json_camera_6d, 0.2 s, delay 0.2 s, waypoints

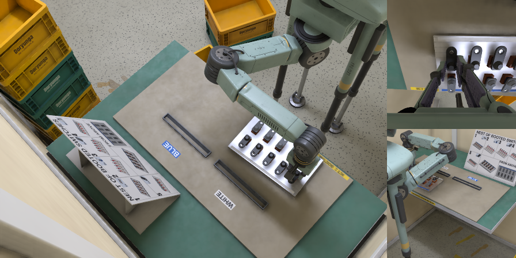R 345 145 1364, 8 43 90, -75 -57 34, 22. Base. Camera 1376, -8 -43 -90
{"arm": {"position": [0.345, 0.145, 1.364], "rotation": [-0.655, 0.701, -0.281, -0.751, -0.565, 0.340], "gripper": 0.022}, "base": [0.000, 0.000, 0.000]}

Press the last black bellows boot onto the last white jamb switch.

{"arm": {"position": [0.344, 0.144, 1.363], "rotation": [-0.660, 0.696, -0.283, -0.747, -0.569, 0.343], "gripper": 0.012}, "base": [0.000, 0.000, 0.000]}
